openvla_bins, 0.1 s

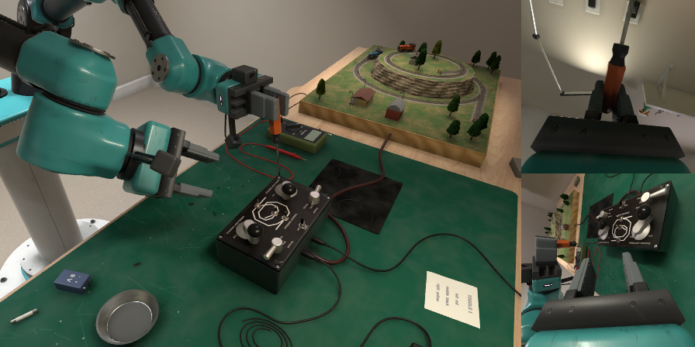R -86 2 522, 79 25 56, -16 97 -20, 44. L 27 -114 591, 73 39 -56, 68 -41 60, 17. Camera 465, 4 -80 -60

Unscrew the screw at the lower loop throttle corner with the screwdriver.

128 128 128 128 128 128 120 128 129 128 130 142 135 0
